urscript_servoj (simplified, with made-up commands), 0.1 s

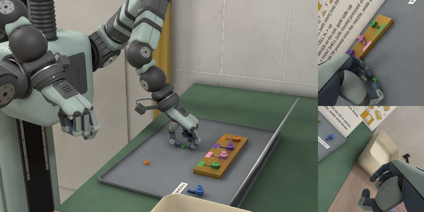R joints 162 60 50 116 74 -11 -38, 455 -308 175, 1 1 -100, 100 0 1, 10, tips 14 23 90, 14 56 92, 6 36 62, -8 34 55. L joints 135 4 50 118 56 7 25, 475 59 4, -1 0 -100, -99 -16 1, 7, tips 14 -25 90, 15 -53 91, 5 -36 62, -9 -34 55. Torso joints 518. Base. Camera 1019 -879 549, -52 78 -36, 84 55 -1
right: servoj([2.8285, 1.0388, 0.8691, 2.0264, 1.2875, -0.1909, -0.6554])
right: rq_move(223)
right: set_thumb([0.014, 0.023, 0.090])
right: set_index([0.014, 0.056, 0.092])
right: set_middle([0.006, 0.036, 0.062])
right: set_ring([-0.008, 0.034, 0.055])
left: servoj([2.3575, 0.0739, 0.8718, 2.0508, 0.9765, 0.1203, 0.4383])
left: rq_move(234)
left: set_thumb([0.014, -0.025, 0.090])
left: set_index([0.015, -0.053, 0.091])
left: set_middle([0.005, -0.036, 0.062])
left: set_ring([-0.009, -0.034, 0.055])
set_torso([0.518])
set_base([0.000, 0.000, 0.0000])

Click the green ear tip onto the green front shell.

right: rq_move(222)
right: set_index([0.014, 0.056, 0.091])
right: set_middle([0.006, 0.036, 0.061])
left: rq_move(248)
left: set_thumb([0.014, -0.028, 0.090])
left: set_index([0.015, -0.051, 0.091])
set_base([0.000, 0.000, 0.0001])
